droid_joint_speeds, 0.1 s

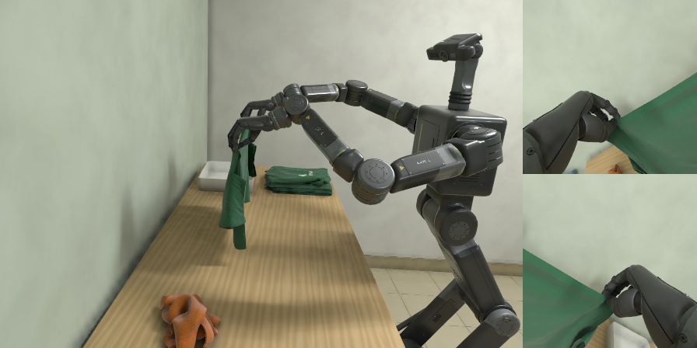R joints 111 45 -111 80 57 -39 57, 692 -288 402, 44 0 -90, 90 -1 44, 0, tips 12 50 120, 24 54 125, 4 59 127, -13 50 122, -27 52 110. L joints 72 18 -45 79 20 -74 39, 692 124 401, 44 0 -90, -90 0 -44, 0, tips 21 -50 121, 31 -58 126, 4 -53 124, -13 -50 121, -28 -52 109. Torso joints 378. Base. Camera 579 1293 678, 3 -96 -29, -100 -4 5

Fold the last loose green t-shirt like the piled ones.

[0.00, 0.00, 0.00, 0.00, 0.00, 0.00, 0.00, 1.00, 0.000, 0.000, 0.000, 0.000, 0.000, 0.000, 0.000, 0.000, 0.000, 0.000, 0.000, 0.000, 0.000, 0.000, 0.000, 0.00, 0.00, 0.00, 0.00, 0.00, 0.00, 0.00, 1.00, 0.000, 0.000, 0.000, 0.000, 0.000, 0.000, 0.000, 0.000, 0.000, 0.000, 0.000, 0.000, 0.000, 0.000, 0.000, 0.000, 0.000, 0.000, 0.00]
